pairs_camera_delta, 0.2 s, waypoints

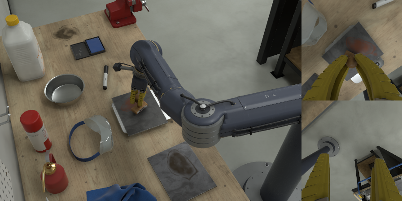R 466 -589 1583, 2 65 76, 28 -73 62, 110. L -49 -5 1280, -15 61 78, 22 -75 63, 16. Camera 1053, -2 -65 -76

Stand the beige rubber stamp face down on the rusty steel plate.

R: position x=+0 y=+0 z=+0 | L: position x=+0 y=+3 z=+3 grip=-16
